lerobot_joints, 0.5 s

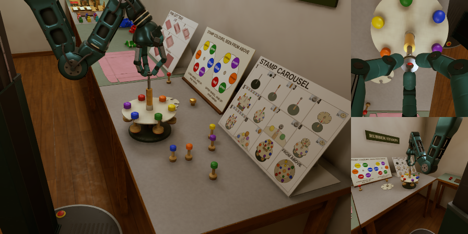R joints -11 8 139 -15 -108 -168, 401 35 1099, 0 -1 -100, -98 18 0, 19, tips 0 -18 152, 16 9 152, -15 9 152. Torso joints 827. Base. Camera 452 -903 1451, 4 87 -49, 100 -3 2
{"j1.pos": -11.1, "j2.pos": 8.2, "j3.pos": 138.7, "j4.pos": -14.9, "j5.pos": -108.3, "j6.pos": -168.0, "grip.pos": 13, "thumb_x.pos": 0.0, "thumb_y.pos": -17.9, "thumb_z.pos": 151.6, "index_x.pos": 15.8, "index_y.pos": 9.1, "index_z.pos": 151.5, "middle_x.pos": -15.1, "middle_y.pos": 8.7, "middle_z.pos": 151.5, "t1.pos": 827.3, "forward.pos": 0.0, "left.pos": 0.0, "turn_left.pos": 0.0}

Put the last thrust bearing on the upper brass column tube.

{"j1.pos": -11.1, "j2.pos": 5.9, "j3.pos": 137.1, "j4.pos": -14.5, "j5.pos": -104.4, "j6.pos": -166.9, "grip.pos": 3, "thumb_x.pos": 0.0, "thumb_y.pos": -15.7, "thumb_z.pos": 150.2, "index_x.pos": 10.5, "index_y.pos": 6.5, "index_z.pos": 149.4, "middle_x.pos": -10.0, "middle_y.pos": 6.2, "middle_z.pos": 149.4, "t1.pos": 827.3, "forward.pos": -0.2, "left.pos": 0.0, "turn_left.pos": 0.0}
